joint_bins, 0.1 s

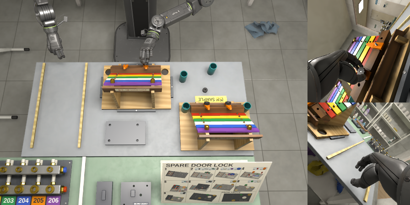R joints -17 72 -2 115 49 -39 22, 449 -374 91, 10 0 -100, 98 20 10, 30, tips 13 18 104, 20 61 105, 5 61 106, -8 34 56, -18 33 50. L joints 14 30 -56 112 -49 -43 57, 505 45 95, 77 0 -64, -56 48 -67, 17, tips 12 -24 104, 20 -53 105, 5 -53 105, -8 -33 51, -17 -33 46. Torso joints 762. Base. Camera 1126 77 1246, -34 1 -94, 1 100 0

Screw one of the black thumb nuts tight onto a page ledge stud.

128 128 128 128 128 128 128 96 128 128 128 128 128 128 128 128 128 128 128 128 128 128 128 162 138 100 130 169 133 89 5 128 130 128 128 128 128 128 127 128 128 128 127 128 128 128 128 128 128 128
